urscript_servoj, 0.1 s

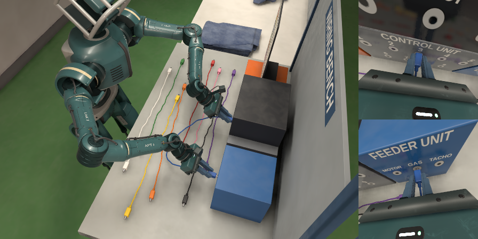R joints 99 54 -121 105 31 -43 -94, 593 -275 97, 77 1 -63, 1 -100 -1, 17. L joints 87 13 -101 88 35 -72 -91, 609 5 124, 77 1 -63, 0 -100 -1, 17. Torso joints 419. Base. Camera 644 -926 1166, -17 62 -76, 95 30 3
servoj([1.7211, 0.9509, -2.1182, 1.8342, 0.5364, -0.7560, -1.6456]) # right
rq_move(216) # right
servoj([1.5174, 0.2299, -1.7595, 1.5277, 0.6183, -1.2501, -1.5840]) # left
rq_move(216) # left
set_torso([0.419])
set_base([0.000, 0.000, 0.0000])

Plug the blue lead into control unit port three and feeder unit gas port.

servoj([1.7141, 0.9153, -2.1143, 1.7694, 0.5592, -0.7202, -1.6612]) # right
rq_move(255) # right
servoj([1.5115, 0.2285, -1.7606, 1.5127, 0.6053, -1.2342, -1.5846]) # left
rq_move(255) # left
